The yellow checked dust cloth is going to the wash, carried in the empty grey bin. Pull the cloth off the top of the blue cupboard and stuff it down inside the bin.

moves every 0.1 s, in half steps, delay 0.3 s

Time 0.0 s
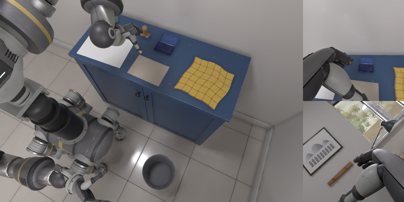C566 R458660247593483532526470408080t513490603i518589604m503590605r489590602l476588586e335684269 L483638373550586504507501400081t513510603i518411604m503411605r489410602l476412586e453573419

hold
Lm500501500
Li498500500m500516499r500509501l500502501
Li496500500m500537488r500536496l502520506
Li496500500m501547468r502554473l505545497
Li497500500m502535463r502543457l506551473
Lm501515474r502520463l503532461
Lm501504489r501503481l501510471
Lm500501495l501500488
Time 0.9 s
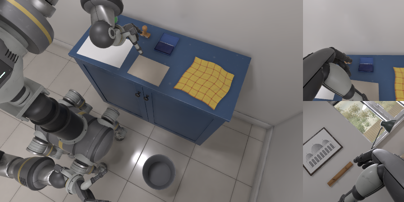C566 R458660247593483532526470408080t513490603i518589604m503590605r489590602l476588586e335684269 L483638373550586504507501400062t513510603i514411604m504460577r491464577l481458582e453573419

Lm500500496r500499496l501499495
L504500501494496498500t500497501i500503501r500499497e495496502
L509502503486488493500t500493501i500507501e489492507
L519504507474478489500t500490501i500509501l500500499e481492517
L526504509465470486500t500494500e477510530
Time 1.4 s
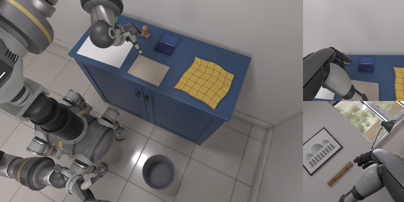C566 R458660247593483532526470408080t513490603i518589604m503590605r489590602l476588586e335684269 L484638373551586503508499400060t513510603i513412604m505463563r492466556l482467551e453573419

L531504513459464484500t500495500i500506500e474534544
L533506516455462482500t500499500i500502500e470548549
L535506516455462482500t500487501i500513501m500500499r500500499l500500499e470558551
L532504517457462483500t500498500i500501500l500501500e471568547
L533506520457462485500t500493500i500508500l500501500
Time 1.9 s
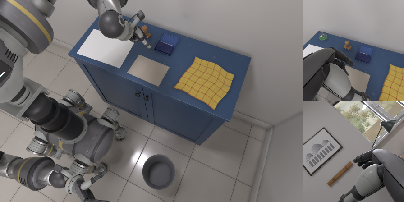C566 R458660247593483532526470408080t513490603i518589604m503590605r489590602l476588586e335684269 L491639376563578492532465412044t513500604i513423605m505463563r492466556l482467550e447578428

L533508520457462485500t500503499i500495499l500500501
L535510521457462485500m500500501r500500501
L535512523456462487500
L535512527456462487500
L535514527455462489500
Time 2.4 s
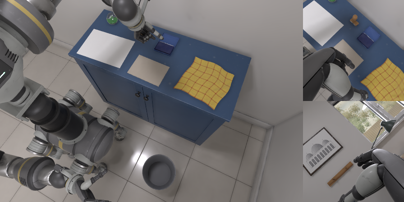C566 R458660247593483532526470408080t513490603i518589604m503590605r489590602l476588586e335684269 L501640381577563488550430449038t513495604i513426605m505463562r492466555l482467550e439597438

L534518529455462491500
L534522529456462491500
L536526531456462493500
L536530531455462495500e472566495
L536534531453462494500e474562491
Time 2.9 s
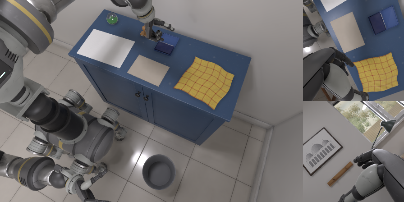C566 R458660247593483532526470408080t513490603i518589604m503590605r489590602l476588586e335684269 L510644388586551494551414501040t513497604i513424605m505463563r492466556l482467551e431620440

L536540531454464497500
L534550529453464501500
L535558527453464503500e484548484
L536568523452466505500e488546481
L536578517451466506500
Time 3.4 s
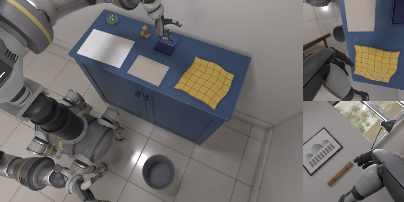C566 R458660247593483532526470408080t513490603i518589604m503590605r489590602l476588586e335684269 L520654397588548503539425553040t513497604i513424605m505463563r492466556l482467551e425636437

L537590504452468509500
L535602491454470511500
L534606476456472512500
L531608460460476512500
L528602444464482513500
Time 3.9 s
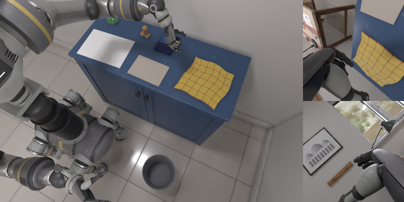C566 R458660247593483532526470408080t513490603i518589604m503590605r489590602l476588586e335684269 L530677400582557506521460589040t513497604i513424605m505463563r492466556l482467551e425651428

L524598432468486512500e524552424
L518582430475488510500
L512566434482490509500
L509546448487494506500
L506534460490496505500
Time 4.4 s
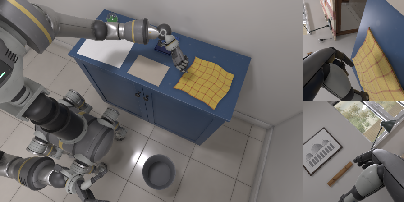C566 R458660247593483532526470408080t513490603i518589604m503590605r489590602l476588586e335684269 L537704385574567500507492599040t513497604i513424605m505463563r492466556l482467551e431665410

L504520476
L501508490
L501500498500500500500
hold
hold
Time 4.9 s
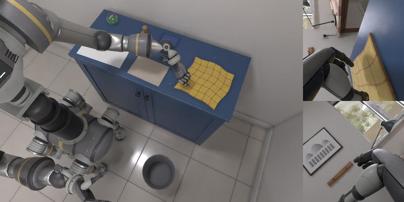C566 R458660247593483532526470408080t513490603i518589604m503590605r489590602l476588586e335684269 L538712376572569498504500600040t513497604i513424605m505463563r492466556l482467551e433668403

L499504502
L499508502
L500510500
L499512497
L498512499
L500512500
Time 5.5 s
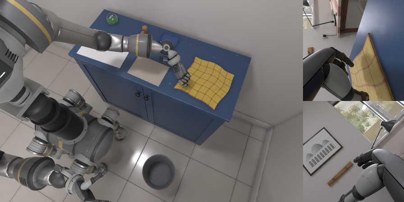C566 R458660247593483532526470408080t513490603i518589604m503590605r489590602l476588586e335684269 L538713376572569497504500600040t513497604i513424605m505463563r492466556l482467551e434668402

L500510500
L501512498
L500512500
L500510500
L500510500
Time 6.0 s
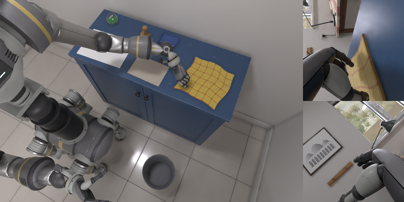C566 R458660247593483532526470408080t513490603i518589604m503590605r489590602l476588586e335684269 L538716376572569497504500600040t513497604i513424605m505463563r492466556l482467551e434668401

L500512500
L500512500
L500512500
L500514500
L500500500t502500501
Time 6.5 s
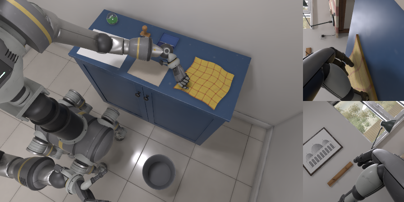C566 R458660247593483532526470408080t513490603i518589604m503590605r489590602l476588586e335684269 L538719376572569497504500600040t512497604i513424605m505463563r492466556l482467551e435669399

Li501501501
Lt503500501
hold
Lt503500500
hold
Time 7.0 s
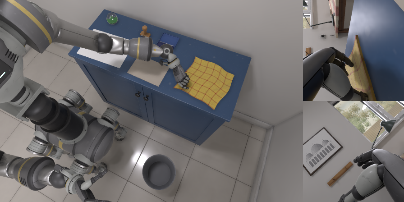C566 R457660247593483532526470408080t513490603i518589604m503590605r489590602l476588586e335684269 L538719376572569497504500600041t511497605i512424606m505463563r492466556l482467551e435669400

Lt502501500
L499504502t501498500i500504500
L499508502t501497500
hold
Lt502497500i501504500
Lt502496500i501504500
Li501505500
Lt502496500i501505500
Lt502496500i501505500
Lt502496500i501505500
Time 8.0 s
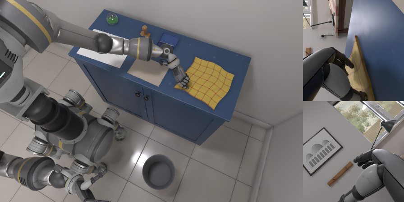C566 R457660247593483532526470408080t513490603i518589604m503590605r489590602l476588586e335684269 L538719376572569497504500600035t510494604i512429605m505463563r492466556l482467551e435669399

Lt502495500i501505500
Lt502495500i501505500
Lt502495500i501505500
Lt502496500i501505500
Lt502495500i501505500
hold
Lt502496500i501505500
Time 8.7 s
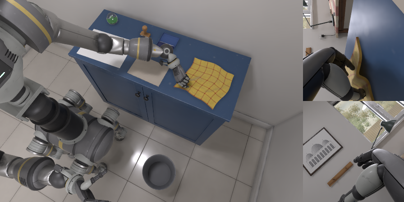C566 R457660247593483532526470408080t513490603i518589604m503590605r489590602l476588586e335684269 L538719376572569497504500600027t511488604i512434605m505463563r492466556l482467551e435669399

Lt502496500
Li500505500
Lt501496500i500505500
Li500505500
Lt502496500i501506500
Lt502496500i501506500
